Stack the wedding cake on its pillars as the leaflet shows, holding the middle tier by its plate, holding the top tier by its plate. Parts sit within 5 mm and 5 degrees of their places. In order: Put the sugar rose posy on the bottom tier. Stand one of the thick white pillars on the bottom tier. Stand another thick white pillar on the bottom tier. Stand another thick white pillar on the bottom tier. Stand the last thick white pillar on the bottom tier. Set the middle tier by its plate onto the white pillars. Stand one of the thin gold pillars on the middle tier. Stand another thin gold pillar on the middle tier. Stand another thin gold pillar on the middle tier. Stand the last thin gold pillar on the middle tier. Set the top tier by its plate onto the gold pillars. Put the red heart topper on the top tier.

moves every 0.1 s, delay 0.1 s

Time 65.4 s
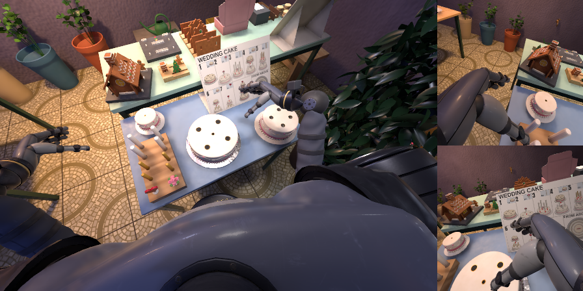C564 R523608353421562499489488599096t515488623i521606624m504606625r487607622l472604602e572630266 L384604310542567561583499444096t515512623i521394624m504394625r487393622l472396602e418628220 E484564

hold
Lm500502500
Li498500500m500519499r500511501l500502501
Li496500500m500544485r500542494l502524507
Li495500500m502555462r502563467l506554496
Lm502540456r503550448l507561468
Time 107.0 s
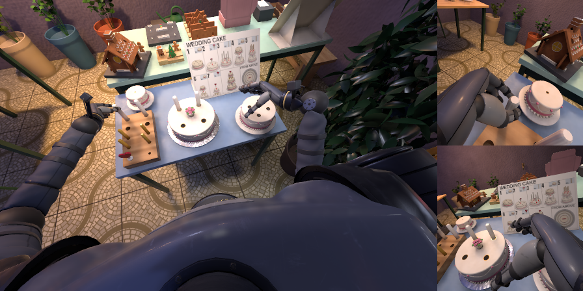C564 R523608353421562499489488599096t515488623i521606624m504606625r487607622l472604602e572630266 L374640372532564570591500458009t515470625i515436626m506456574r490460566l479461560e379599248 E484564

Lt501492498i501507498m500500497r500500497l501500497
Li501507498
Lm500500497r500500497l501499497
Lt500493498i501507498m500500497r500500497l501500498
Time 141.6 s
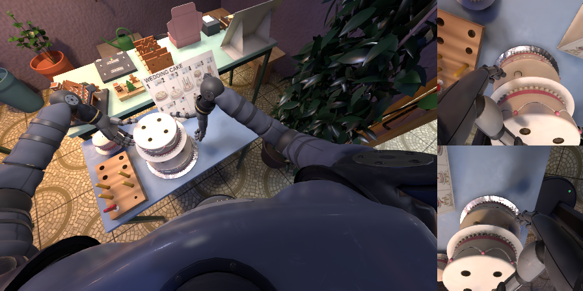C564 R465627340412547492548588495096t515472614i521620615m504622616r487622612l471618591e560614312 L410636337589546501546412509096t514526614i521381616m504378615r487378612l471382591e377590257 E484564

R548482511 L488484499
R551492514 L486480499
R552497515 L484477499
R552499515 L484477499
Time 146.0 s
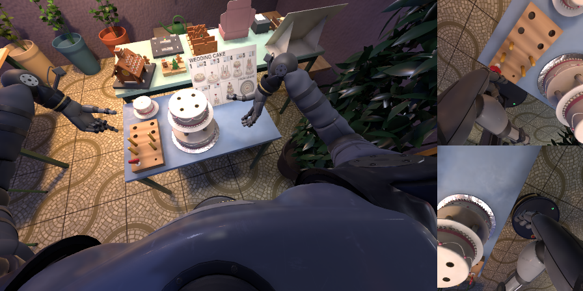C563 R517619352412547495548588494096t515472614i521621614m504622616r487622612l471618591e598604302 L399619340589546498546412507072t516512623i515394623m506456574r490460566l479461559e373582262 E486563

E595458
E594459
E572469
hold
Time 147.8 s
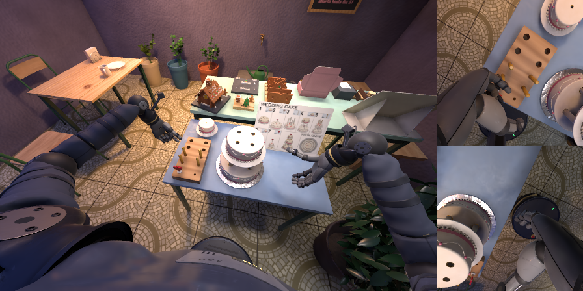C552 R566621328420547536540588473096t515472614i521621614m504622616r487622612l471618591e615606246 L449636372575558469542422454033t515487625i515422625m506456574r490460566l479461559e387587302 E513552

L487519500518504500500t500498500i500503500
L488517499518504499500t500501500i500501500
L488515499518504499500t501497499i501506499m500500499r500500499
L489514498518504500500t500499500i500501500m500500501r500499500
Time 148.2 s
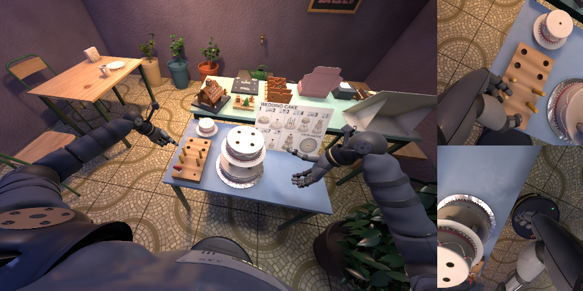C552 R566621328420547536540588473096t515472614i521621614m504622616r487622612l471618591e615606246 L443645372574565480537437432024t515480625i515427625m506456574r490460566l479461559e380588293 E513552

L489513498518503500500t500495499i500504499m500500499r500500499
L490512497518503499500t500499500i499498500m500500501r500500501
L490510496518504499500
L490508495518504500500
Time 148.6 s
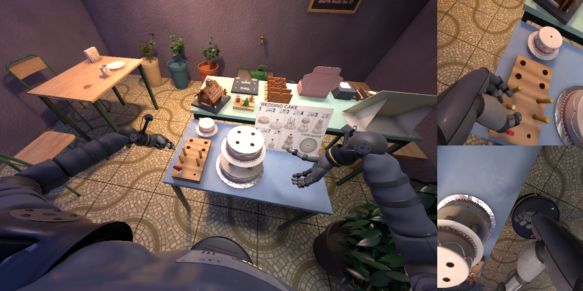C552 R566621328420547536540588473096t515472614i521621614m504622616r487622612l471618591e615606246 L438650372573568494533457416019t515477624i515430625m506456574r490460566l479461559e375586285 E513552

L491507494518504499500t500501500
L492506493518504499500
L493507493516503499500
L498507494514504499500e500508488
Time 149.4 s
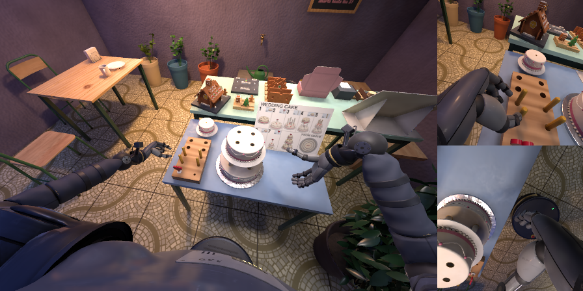C552 R566621328420547536540588473096t515472614i521621614m504622616r487622612l471618591e615606246 L434658368575565516523497403021t515478624i515428625m506456575r490460567l479461559e375593271 E513552

Le504507497
hold
hold
L507507501t500496500i500504500
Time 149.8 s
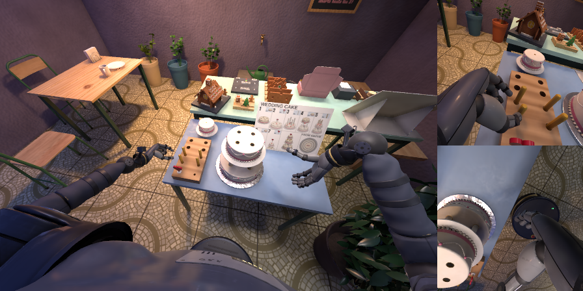C552 R566621328420547536540588473096t515472614i521621614m504622616r487622612l471618591e615606246 L435661368575564517522500402021t515478624i515428625m506456575r490460567l479461559e378599268 E513552

L513513503
L516515503
L514514503t500497500i500502500m500500499r500500499
L512512503t500499500m500500499
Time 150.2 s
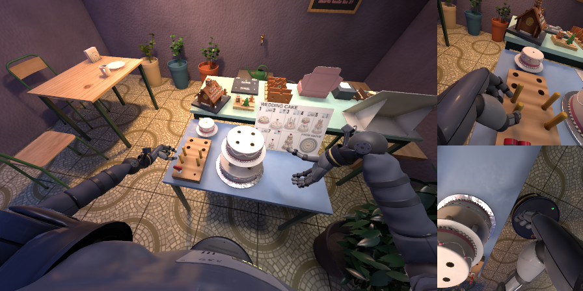C552 R566621328420547536540588473096t515472614i521621614m504622616r487622612l471618591e615606246 L439665369575564517522500402016t515475624i515431625m506456575r490460567l479461559e381602270 E513552

L510510502t500498500i500503500
L506505502t500501500i500501500m500500501
L502502500t500496499i500503499m500499500
L500500500t500501500i500499500m500500501
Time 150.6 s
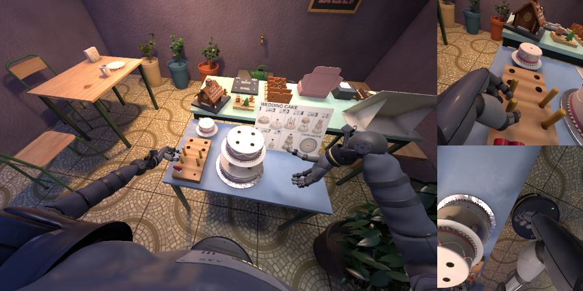C552 R566621328420547536540588473096t515472614i521621614m504622616r487622612l471618591e615606246 L444669370575564517522500402013t515473624i515433625m506457574r490460566l479461559e384606272 E513552

Lt500497500i500502500
Lt500497501i500502501
hold
Lt500496500i500504500
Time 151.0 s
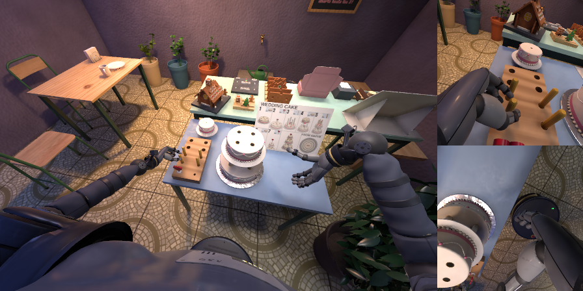C552 R566621328420547536540588473096t515472614i521621614m504622616r487622612l471618591e615606246 L444669370575564517522500402010t515471624i515435625m506457574r490460566l479461559e384606273 E513552

Lt500495500i500506500
Lt500495500
Lt500498500
Lt500496498i501504498m500500499
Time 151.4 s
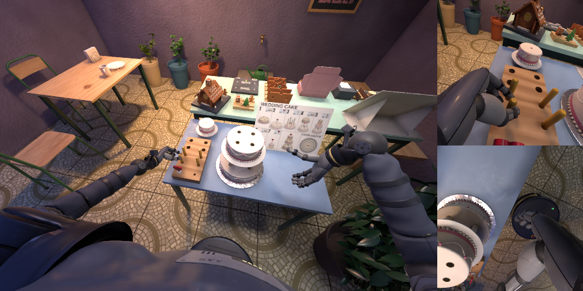C552 R566621328420547536540588473096t515472614i521621614m504622616r487622612l471618591e615606246 L444669370575564517522500402004t515467625i515439626m506457575r490460566l479461559e384605272 E513552

Lt500493497i501507497m500500497r500500497l500500498
Ll501500497
Lt501492498i501507498m500500497r500500497
Lm500500497r500500497l501499497
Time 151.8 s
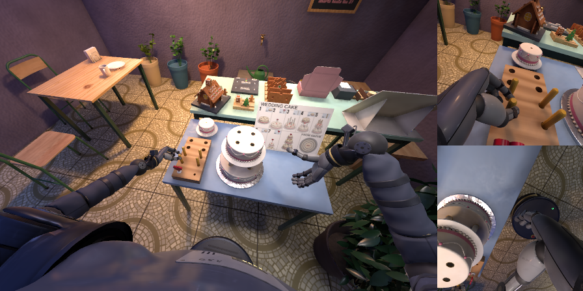C552 R566621328420547536540588473096t515472614i521621614m504622616r487622612l471618591e615606246 L444669370575564517522500402003t515466624i516440625m506456572r490460564l479461557e384605272 E513552

Lm500500497r500500497
L500497500m500500497r500500497l500500498
L500486500m500500497r500499497l500500498e494493499
L501472500e493494492
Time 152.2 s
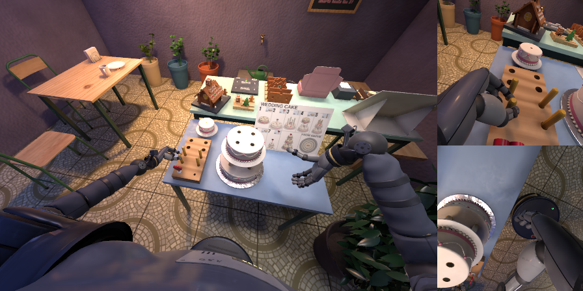C552 R566621328420547536540588473096t515472614i521621614m504622616r487622612l471618591e615606246 L444669370575564517522500402003t515466624i516440625m506456569r490460560l479460554e384605273 E513552

L503463500m500500497l500499499
L507459500
L517457501m500499498r499499499l500499499
L525457502
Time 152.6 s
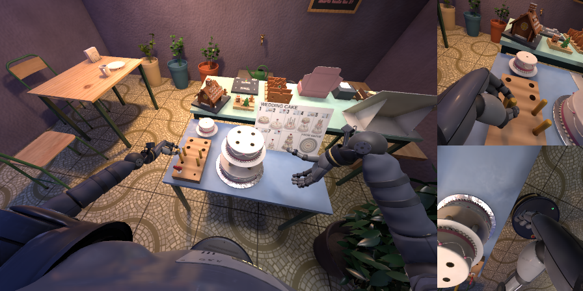C552 R566621328420547536540588473096t515472614i521621614m504622616r487622612l471618591e615606246 L445655370575564517522500402003t515466624i516440625m507456565r490459558l479460553e382604269 E513552

L531459502
L534459502
L535459502
L535460502
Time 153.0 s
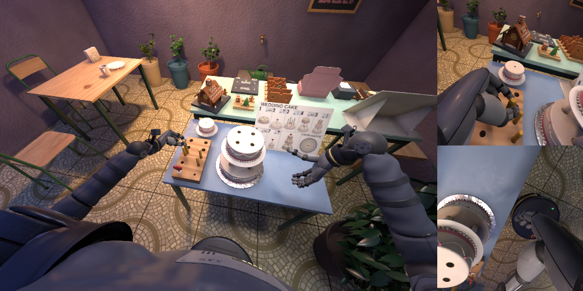C552 R566621328420547536540588473096t515472614i521621614m504622616r487622612l471618591e615606246 L457637371575564517522500403003t515466624i516440625m507455564r490458558l478459552e387610269 E513552

L535460503
L536461503
L538463502
L541466502
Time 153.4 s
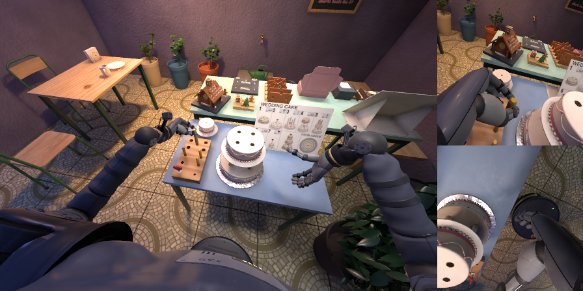C552 R566621328420548536540588473096t515472614i521621614m504622616r487622612l471618591e615606246 L473620372575564517522500403003t515466624i516440625m507455564r490458558l478459552e396615278 E513552

L543468503
L545471503
L547475503
L548479503
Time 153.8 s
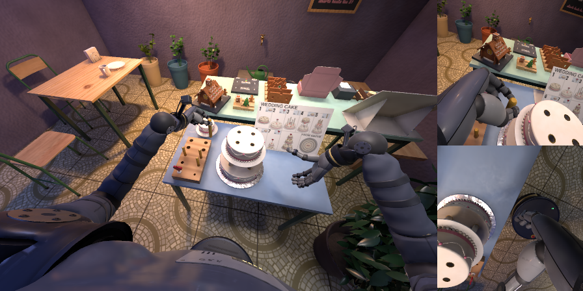C552 R566621328420548536540588473096t515472614i521621614m504622616r487622612l471618591e615606246 L491606373575564517522500403003t515466624i516440625m507455564r490458558l478459552e411618292 E513552

L550482503e542496528
L551486503
L551490503
L552494503e543493516
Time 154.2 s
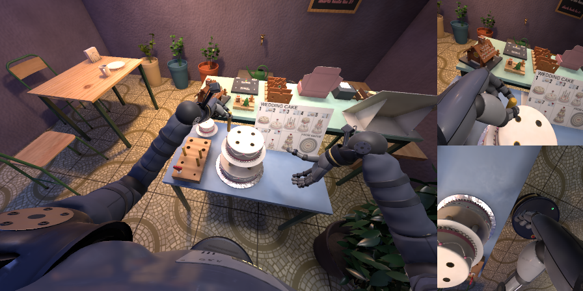C552 R566621328420548536540588473096t515472614i521621614m504622616r487622612l471618591e615606246 L512598375575564517522500402003t515466624i516440625m507455564r490458557l478459552e429617304 E513552

L552499502e531486520
L549504502e519481523
L534512502e507484517
L519517502e499491508
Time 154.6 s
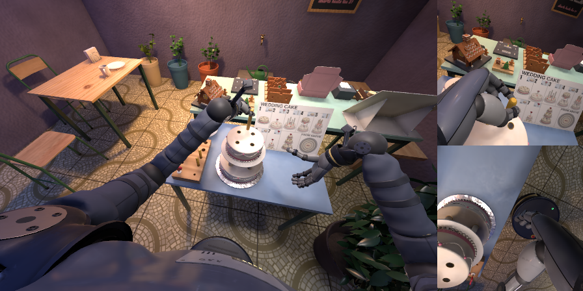C552 R566621328420547536540588473096t515472614i521621614m504622616r487622612l471618591e615606246 L532597376575564517522500402003t515466624i516440625m507455564r490458557l478459552e443612312 E513552

L506514501e497497502
hold
hold
L500500499
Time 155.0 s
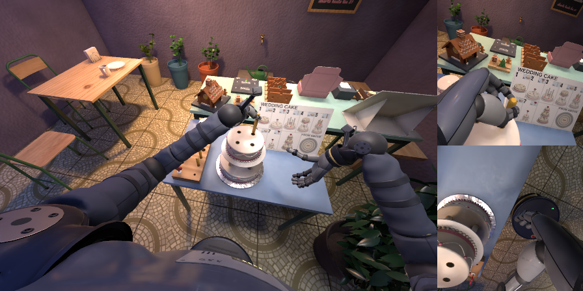C552 R566621328420547536540588473096t515472614i521621614m504622616r487622612l471618591e615606246 L540603376575564517522500402003t515466624i516440625m507455564r490458557l478459552e443609314 E513552

hold
L500502500
L500504499
L500506499
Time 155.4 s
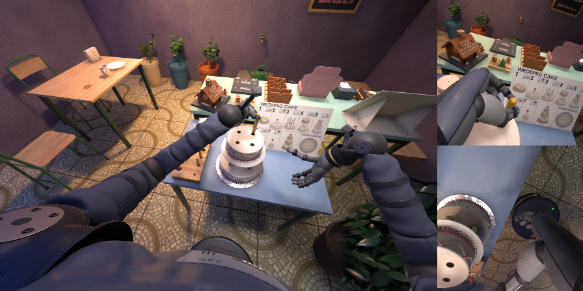C552 R566621328420547536540588473096t515472614i521621614m504622616r487622612l471618591e615606246 L540603376575564517522500402003t515466624i516440625m507455564r490458557l478459552e443610314 E513552

L500506500
L500506500
L500506500
L500505500
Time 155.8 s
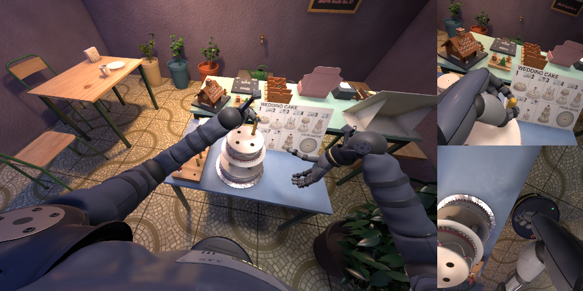C552 R566621328420547536540588473096t515472614i521621614m504622616r487622612l471618591e615606246 L540606376575564517522500402003t515466624i516440625m507455564r490458557l478459552e443611313 E513552

hold
hold
hold
L500511500
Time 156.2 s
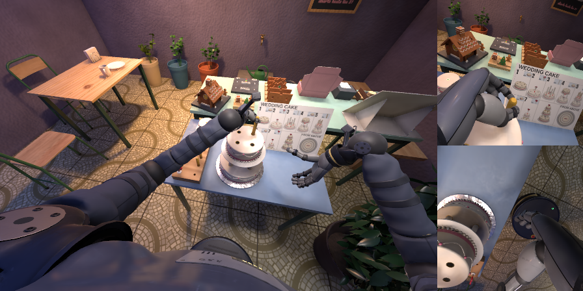C552 R566621328420547536540588473096t515472614i521621614m504622616r487622612l471618591e615606246 L540607376575564517522500402003t515466624i516440625m507455564r490458557l478459552e443611312 E513552

L500521499
L500525499
L499522500t501495499i501506499r500499500
L499514500t500498500i500502500r500499500
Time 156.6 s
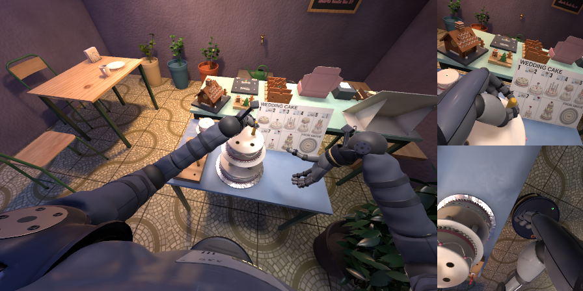C552 R566621328420547536540588473096t515472614i521621614m504622616r487622612l471618591e615606246 L540615376575564517522500402003t515466624i516440625m507455564r490458557l478459552e442614310 E513552

Lt500501500i500499500r500501500
Lt500502500i500498500r500501500
Lt500503499i500497499
Lt500504500i499496500
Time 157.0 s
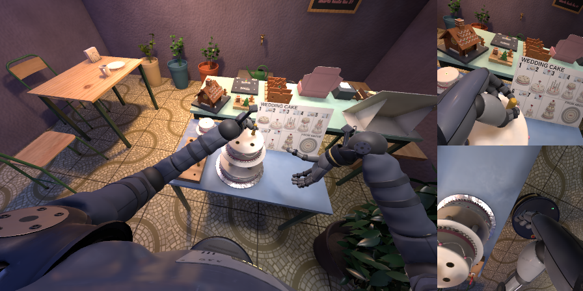C552 R566621328420547536540588473096t515472614i521621614m504622616r487622612l471618591e615606246 L540618376575564517522500402006t515468624i516438626m507455564r490459558l478459552e442615308 E513552

Lt500505500i499496500m500500502r500500502l500502502
Lt500504500m500503505l500502505
Lt500503500i500498500m500502505r500501506
Lm500500503l501500503
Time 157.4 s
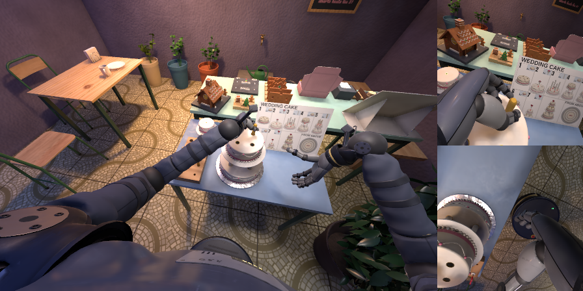C552 R566621328420547536540588473096t515472614i521621614m504622616r487622612l471618591e615606246 L540617376575564517522500402012t515473624i515434625m507457568r490459560l478461555e442615308 E513552

Lm500500502r500500504l501500502
Lm500500502r500500502l501500502
Lm500501503r500500502
Lm500500502l500500501
Lm500500502l500500501
L499498500t500504500i500496500e497497503
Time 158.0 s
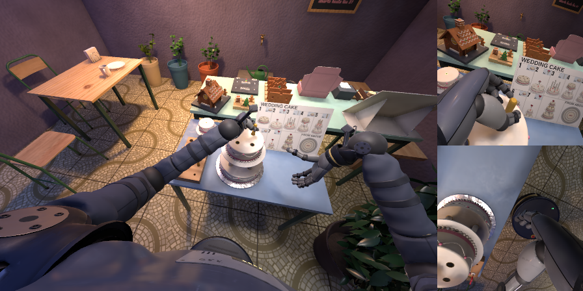C552 R566621328420547536540588473096t515472614i521621614m504622616r487622612l471618591e615606246 L540617376575564517522500402014t515474624i515433625m507458572r490460566l479461559e442615308 E513552

L491490498t500505500m499499501
L481482496m499499501
L470487493500499501500
L462497492500498501500
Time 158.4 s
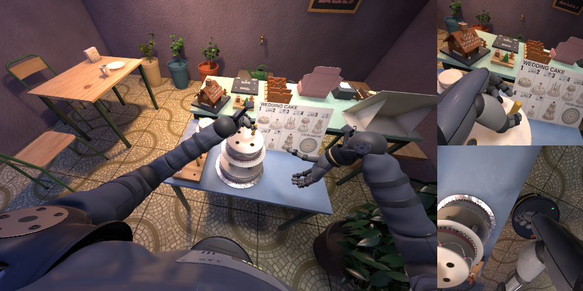C552 R566621328420547536540588473096t515472614i521621614m504622616r487622612l471618591e615606246 L534613375575564517522500403020t515478624i515429626m506457574r490460566l479461559e438614309 E513552

L457510491500496500500e462505484
L455519490500495500500
L454525490500495500500
L454526490500496500500
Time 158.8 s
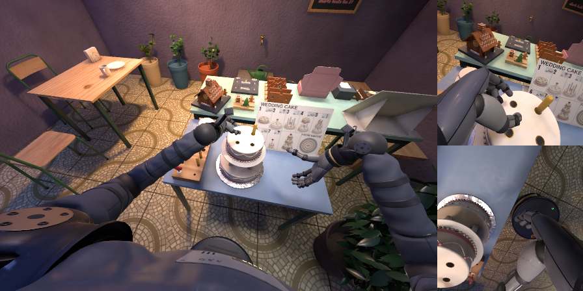C552 R566621328420547536540588473096t515472614i521621614m504622616r487622612l471618591e615606246 L516618371573565522528500404021t515478624i515429626m506457574r490460566l479461559e423616303 E513552

L455526490499495500500
L455526490500495500500e462497470
L455527490500495500500e463494470
L455528491500495500500e466492469
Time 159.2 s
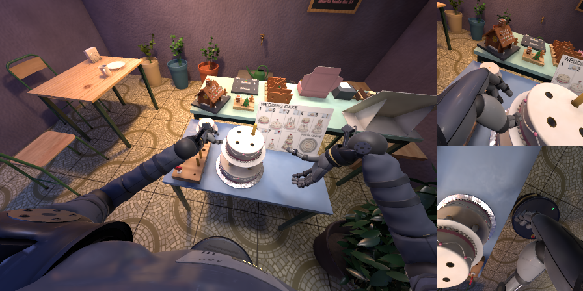C552 R566621328420547536540588473096t515472614i521621614m504622616r487622612l471618591e615606246 L496629367571565527535500406021t515478624i515429626m506457574r490460566l479461559e406617290 E513552

L456528491500495500500
L456529491500495500500
L457530490500495500500
L457530490500495501500
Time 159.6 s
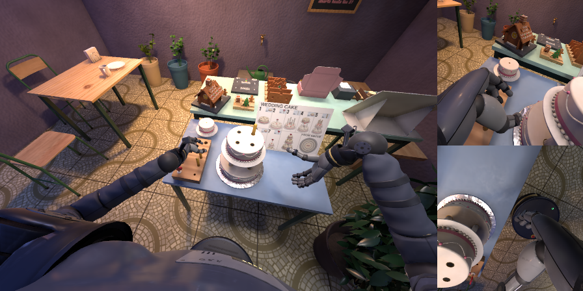C552 R566621328420547536540588473096t515472614i521621614m504622616r487622612l471618591e615606246 L477641363569565532542500409021t515478624i515428626m506457574r490460566l479461559e393613276 E513552

L460533492500496501500e485492474
L465535494500496500500e492497478
L480533498500497500500
L495527502499498500500
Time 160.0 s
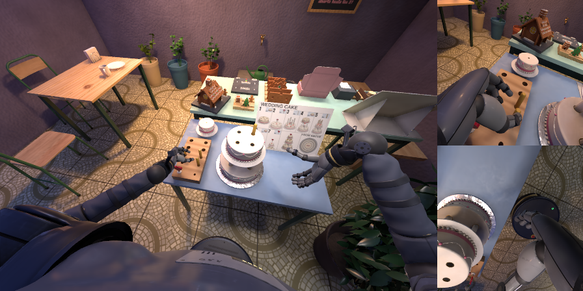C552 R566621328420547536540588473096t515472614i521621614m504622616r487622612l471618591e615606246 L461655360567565536547500412021t515478624i515428626m506457574r490460566l479461559e386610264 E513552

L502515503
L502505501
hold
hold
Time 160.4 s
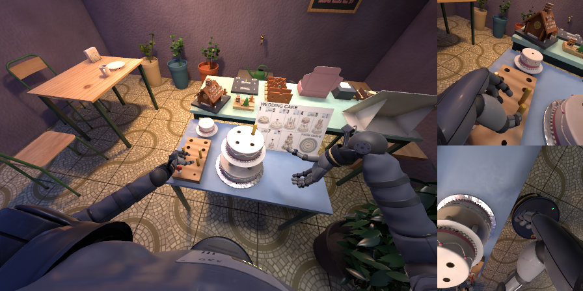C552 R566621328420547536540588473096t515472614i521621614m504622616r487622612l471618591e615606246 L461661361567565536548500412021t515478624i515428626m506457574r490460566l479461559e389613262 E513552

hold
L506507503t500496500i499504500
L511514507501500500500i500504499
L513515508t501492499i501508499m500500497r500500497l500499498
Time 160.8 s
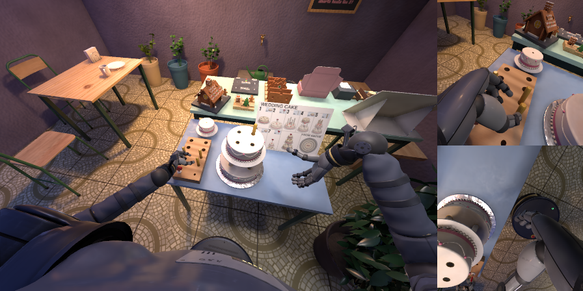C552 R566621328420547536540588473096t515472614i521621614m504622616r487622612l471618591e615606246 L462663362567565536548500412018t515477624i515430626m506457574r490460566l479461559e391614263 E513552

L513513507t500499500i500502500m500500501r500500501l500499500
L511512505t500497499i500504499m500499500r500500499l500500499
L509509505t500502500i499498500m500499502r500500502l501500501
L505505503
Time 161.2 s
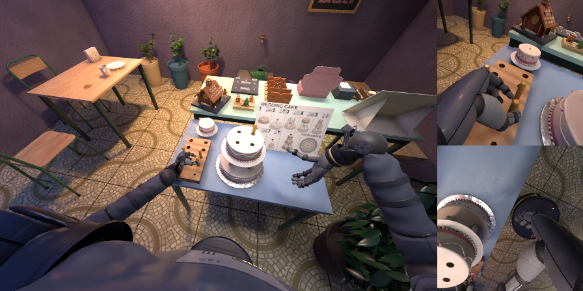C552 R566621328420547536540588473096t515472614i521621614m504622616r487622612l471618591e615606246 L467669365567565537548500412012t515472624i516435625m506457573r490460565l478461559e398620264 E513552

Lt500501501m500500501
hold
L500500500t500497500i500503500
Lt500495500
Lt500495500i500504500
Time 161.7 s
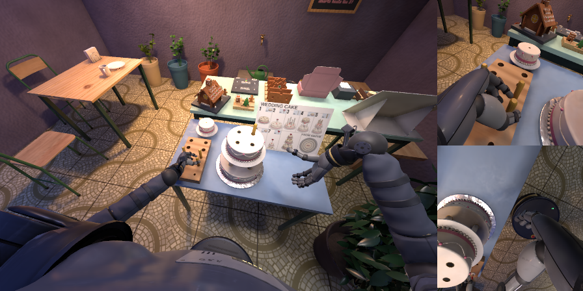C552 R566621328420547536540588473096t515472614i521621614m504622616r487622612l471618591e615606246 L468670365567565537548500412012t515472624i515434625m506456574r490460566l479461559e400621265 E513552

Lt500496500i500504500
Lt500496500
Lt500496500i500504500
Lt500496500i501504500
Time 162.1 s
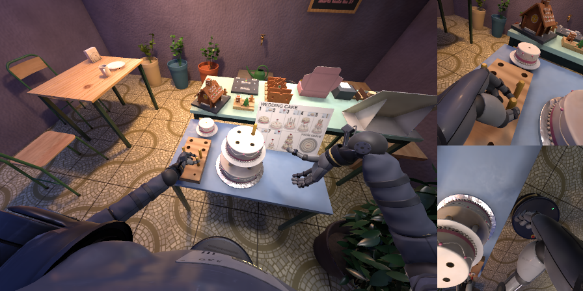C552 R566621328420547536540588473096t515472614i521621614m504622616r487622612l471618591e615606246 L468670365567565537548500412006t515468624i515437625m506456574r490460566l479461559e400621265 E513552

Lt500499500i500501500
Lt500495498i500504498m500500499r500500499l500500499
Lt500493498i500506498m500500497r500500497l500500497
Lt500493498i501507498
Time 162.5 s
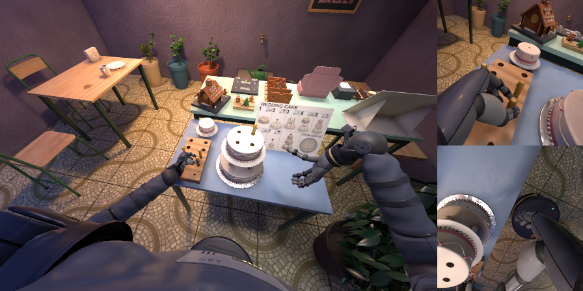C552 R566621328420547536540588473096t515472614i521621614m504622616r487622612l471618591e615606246 L468669365567565537548500412003t515466624i515439625m506456574r490460566l479461559e400621265 E513552

Lm500500497r500500497
Lm500500497r500500497l501500498
Lt501493498m500500497l501499498
Lm500500497r500500497l500499498
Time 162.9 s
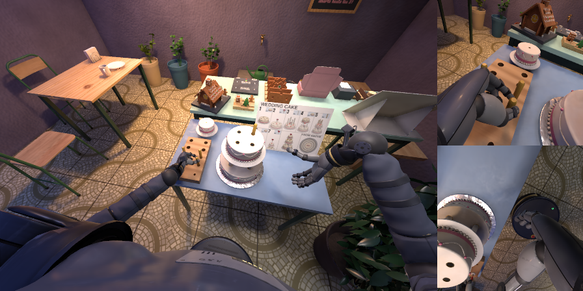C552 R566621328420547536540588473096t515472614i521621614m504622616r487622612l471618591e615606246 L468670365567565537548500412003t515465624i516439625m506456570r490460562l479460556e400621265 E513552

L500497500
L500485500m500500497r500499498l500500498
L500472500e486488507
L502462500e483486511
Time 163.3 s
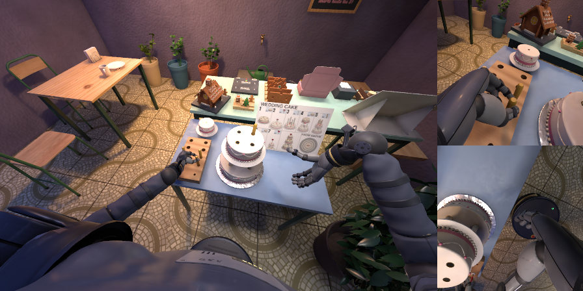C552 R566621328420547536540588473096t515472614i521621614m504622616r487622612l471618591e615606246 L468665365567565537548500412003t515465624i516439625m506456566r490459559l479460553e398620265 E513552

L505458501m500500498r500499499l500499499e486487513
L512455503e492490517
L518453505e500493521
L522453506e506497524
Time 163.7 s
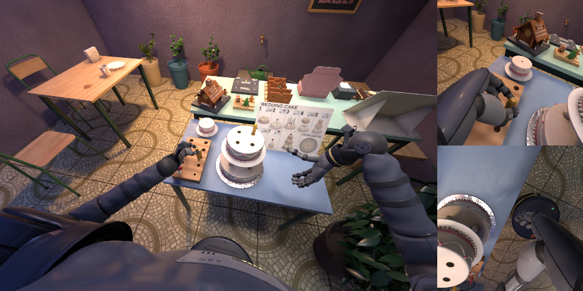C552 R566621328420547536540588473096t515472614i521621614m504622616r487622612l471618591e615606246 L472647366567565537548500412003t515465624i516439625m506456564r490458558l478459552e393615271 E513552

L525453506e511500527
L526453506e516502529
L527453507e521502531
L529455508e527501534
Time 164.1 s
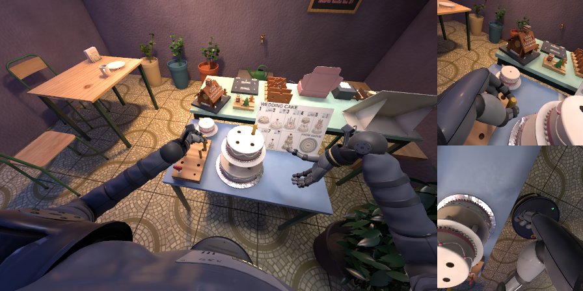C552 R566621328420547536540588473096t515472614i521621614m504622616r487622612l471618591e615606246 L482627369566565537548500412003t515465624i516439625m506456564r490458558l478459552e397615282 E513552

L531457509e532501535
L535459509e538500536
L538462509e542498536
L541467510e545495534
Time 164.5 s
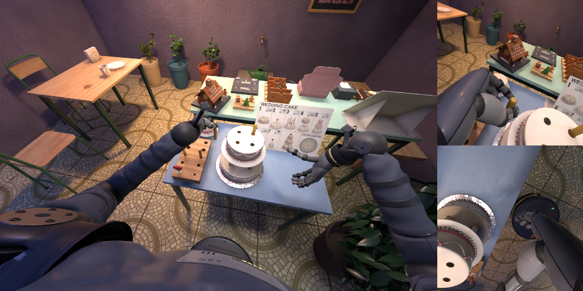C552 R566621328420548536540588473096t515472614i521621614m504622616r487622612l471618591e615606246 L496608373567565537548500412003t515465624i516439625m506456564r490458558l478459552e411615296 E513552

L543472511e547493531
L547481512e548492526
L546491512e545493519
L534505509e530498507
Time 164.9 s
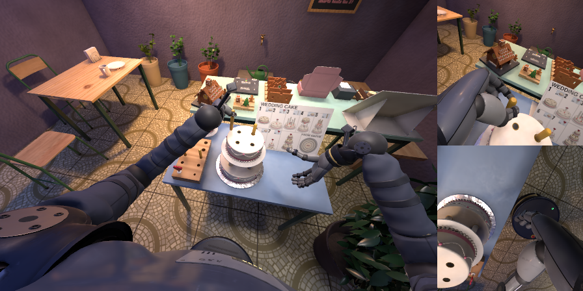C552 R566621328420548536540588473096t515472614i521621614m504622616r487622612l471618591e615606246 L513599377567565537548500412003t515465624i516439625m506456564r490458558l478459552e431612310 E513552

L518515505e513503498
L506513501
hold
L499500500
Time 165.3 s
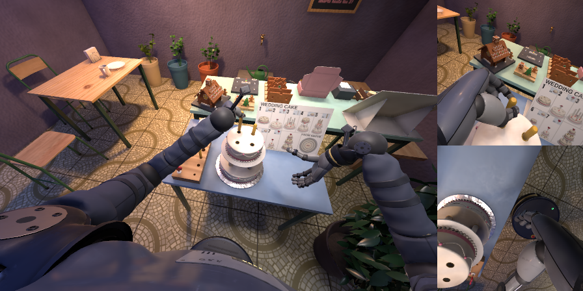C552 R566621328420547536540588473096t515472614i521621614m504622616r487622612l471618591e615606246 L523603379566565537548500412003t515465624i516439625m506456564r490458558l478459552e439612311 E513552

hold
Lt502494498r499499499
L500502500
L500504499
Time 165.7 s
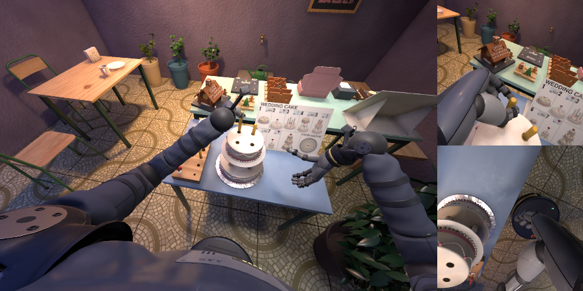C552 R566621328420547536540588473096t515472614i521621614m504622616r487622612l471618591e615606246 L523603380567565537548500412003t516465624i516439625m506456564r490458558l478459552e439613311 E513552

L501506499
L501506499
L501506499
L500506499
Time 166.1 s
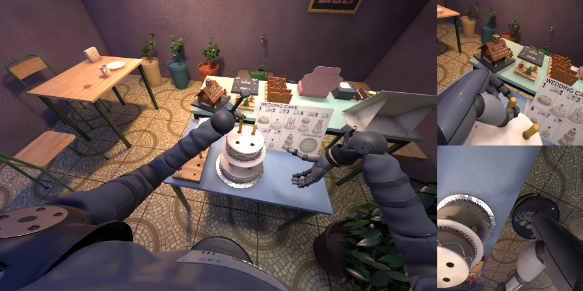C552 R566621328420547536540588473096t515472614i521621614m504622616r487622612l471618591e615606246 L523605379567565537548500412003t516465624i516439625m506456564r490458557l478459552e439613310 E513552

L499505500
L499505500
hold
L500500501500500500500
